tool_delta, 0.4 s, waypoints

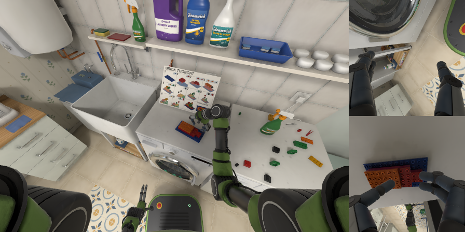R 158 677 444, -7 100 5, 81 9 -58, 45, tips 0 -31 129, 12 31 131, -12 31 131. L -217 1083 94, 0 69 72, 0 72 -69, 126, tips 0 75 145, 12 -74 147, -12 -74 147. Base. Head 0 52. Camera 1595, 0 78 62, 100 0 0

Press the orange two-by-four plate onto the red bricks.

R500500500500500500501t500501500i500500500m500500500 L501500500500500500500 B454401460
